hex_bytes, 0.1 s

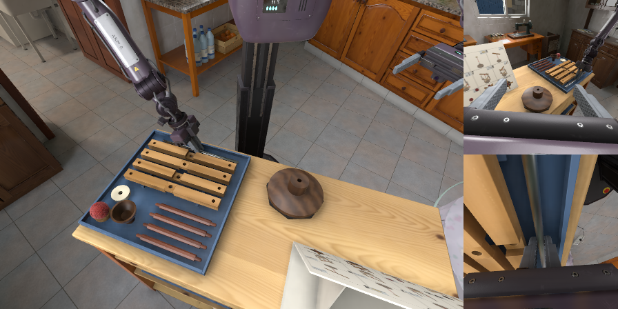R -115 666 574, 43 89 -15, 34 0 94, 11. L 472 330 517, -87 26 -41, -43 0 90, 110. Base. Camera 690, 1 77 64, 100 -1 0

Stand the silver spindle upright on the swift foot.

7BE7FC798800800800FF58047FC809800800800000800800800
